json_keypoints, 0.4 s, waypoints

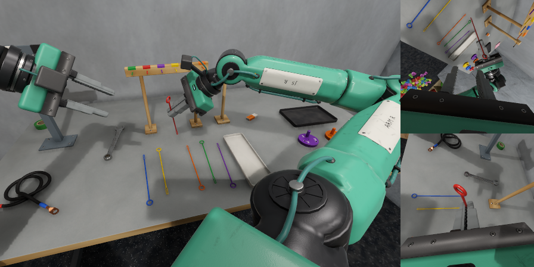R 446 -431 208, 67 35 -66, 72 -55 43, 2. L 469 -257 308, -32 -72 -62, 17 -69 71, 36. Camera 103 -74 497, 45 -66 -60, -82 -57 0
{"right": {"points": [365.8, -473.4, 286.3, 437.8, -424.7, 202.8, 453.9, -437.0, 212.5]}, "left": {"points": [506.9, -170.9, 382.0, 473.9, -276.4, 327.5, 464.1, -237.7, 287.6]}}

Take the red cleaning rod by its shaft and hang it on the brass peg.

{"right": {"points": [348.5, -566.4, 297.5, 430.6, -532.3, 216.3, 440.2, -549.1, 221.3]}, "left": {"points": [508.2, -168.7, 384.5, 475.1, -274.2, 329.9, 465.1, -235.4, 290.1]}}
